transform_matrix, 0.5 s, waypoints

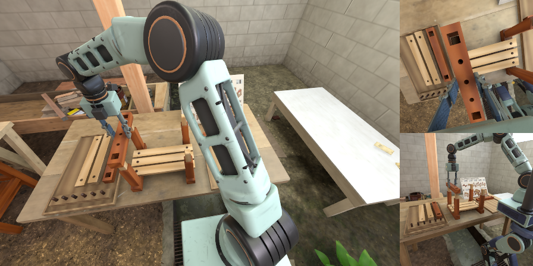R 437 382 997, 1 0 -100, 0 -100 0, 43. Base. Camera -4 122 1458, 65 -10 -75, -15 -99 0
matrix: 1.000 0.004 0.012 0.437 0.004 -1.000 0.004 0.382 0.012 -0.004 -1.000 0.997; gripper: 0.043
base: 0.000 0.000 0.000

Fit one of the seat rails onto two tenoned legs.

matrix: 1.000 0.005 -0.003 0.438 0.005 -1.000 -0.005 0.382 -0.003 0.005 -1.000 1.004; gripper: 0.053
base: 0.000 -0.001 0.000
